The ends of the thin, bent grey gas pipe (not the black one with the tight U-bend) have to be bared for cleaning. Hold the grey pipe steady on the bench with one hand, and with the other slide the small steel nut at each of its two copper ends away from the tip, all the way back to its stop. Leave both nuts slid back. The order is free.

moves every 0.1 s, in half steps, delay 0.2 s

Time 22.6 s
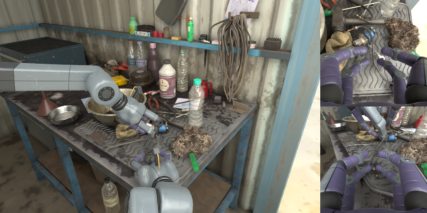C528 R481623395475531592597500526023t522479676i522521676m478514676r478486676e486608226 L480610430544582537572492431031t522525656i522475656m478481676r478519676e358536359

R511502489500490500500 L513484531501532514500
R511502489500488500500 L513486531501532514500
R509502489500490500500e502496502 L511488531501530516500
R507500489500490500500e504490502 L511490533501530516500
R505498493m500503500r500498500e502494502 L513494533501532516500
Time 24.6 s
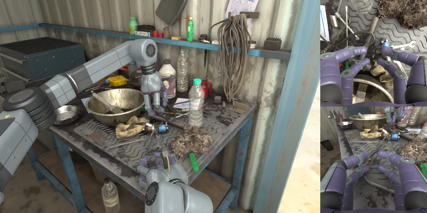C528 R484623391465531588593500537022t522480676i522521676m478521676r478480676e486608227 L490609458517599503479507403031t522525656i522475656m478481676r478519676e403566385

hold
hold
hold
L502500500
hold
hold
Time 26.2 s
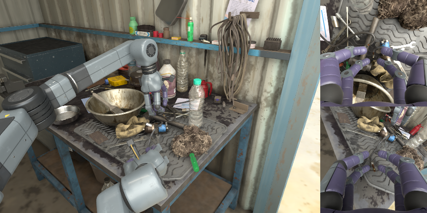C528 R478619392497550587586458528022t522480676i522521676m478521676r478479676e491590227 L490609458517599503479507403031t522525656i522475656m478481676r478519676e403566385

hold
hold
Rm500497501r500503501
hold
Rm500497501r500503501
Rm500496500r500504500
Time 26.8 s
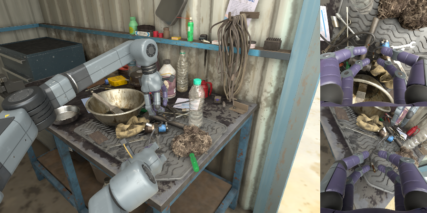C528 R478619392499550587585455527022t522480676i522521676m478520676r478480677e491590227 L490610459517599503479507403031t522525656i522475656m478481676r478519676e403566385

Rm500496500r500504500
Rm500495499r500505499
Rm500495499r500505499
Rm500495499r500505499
hold
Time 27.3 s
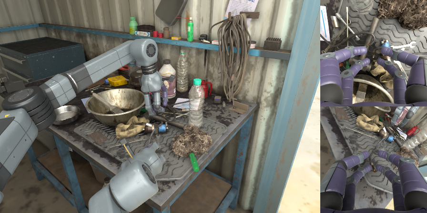C528 R478619392499550587585455527022t522480676i522521676m478514677r478486677e491590227 L490610459517599503479507403031t522525656i522475656m478481676r478519676e403566385

Rm500496499r500504499
Rm500495499r500505499
Rr500506499
Rm500495499
R500500498501500506500m500494498r500507497
R500502498503500512500m500493497r500506497
R502506498508502517500
R502508496510502523500
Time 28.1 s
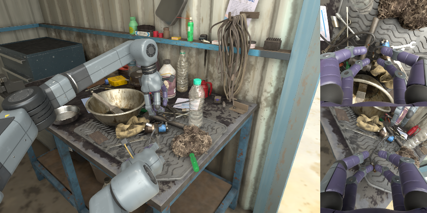C528 R478619392496549587587459527022t522480676i522521676m478511677r478491676e491591227 L490610459517599503479507403031t522525656i522475656m478481676r478519676e403566385

R502510496512500527500
R502512496512500527500
R504512498512500527500
R506512497512498527500e503514488
R510508497510496527500e509490491
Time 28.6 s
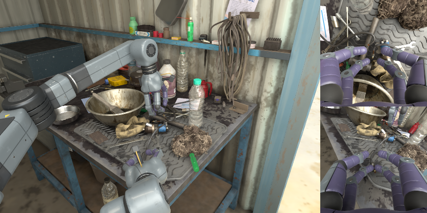C528 R478622392486537592595479522022t522480676i522521676m478511676r478491676e491602223 L490610458517599503479507403031t522525656i522475656m478481676r478519676e403566385

R514504499506494526500e510478495
R518502498504492520500
R518502498503494516500
R510502499503494512500
R506502499501496508500
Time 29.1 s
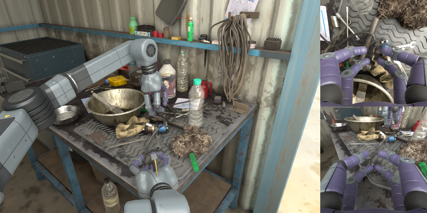C528 R481623392476527593596497526022t522480676i522521676m478510676r478491676e492599222 L490610459517599503479507403031t522525656i522475656m478481676r478519676e403566385

R504500500500498504500
hold
hold
hold
L500520502500504500500
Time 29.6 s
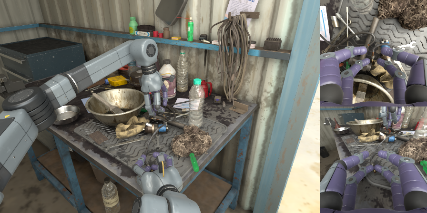C528 R482623392472524593596502529022t522480676i522521676m478510676r478491676e490604222 L490610459517599503479507403031t522525656i522475656m478481676r478519676e403566385

L499542506500508500500
L499544506500508500500
L500532504500508500500
L500516500
hold
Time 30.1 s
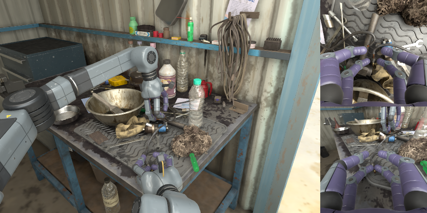C528 R482623392472524593596502529022t522480676i522521676m478510676r478491676e490604222 L490618460517599502473507404031t522525656i522475656m478481676r478519676e403567386

hold
hold
hold
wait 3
L498498498
hold
